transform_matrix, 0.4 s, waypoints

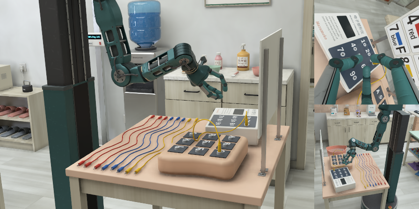R 505 125 191, 65 38 -66, 66 -71 24, 21, tips 0 -18 153, 16 9 153, -17 10 152. Base. Camera 912 -1449 552, -39 89 -24, 92 39 -4
matrix: 0.375 0.657 0.653 0.505 0.589 -0.713 0.379 0.125 0.716 0.243 -0.655 0.191; gripper: 0.021; thumb: 0.000 -0.018 0.153; index: 0.016 0.009 0.153; middle: -0.017 0.010 0.152
base: 0.000 0.000 0.000

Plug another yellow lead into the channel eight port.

matrix: 0.749 0.529 0.400 0.426 0.324 -0.818 0.475 0.208 0.578 -0.226 -0.784 0.147; thumb: 0.000 -0.019 0.153
base: 0.000 0.000 0.001
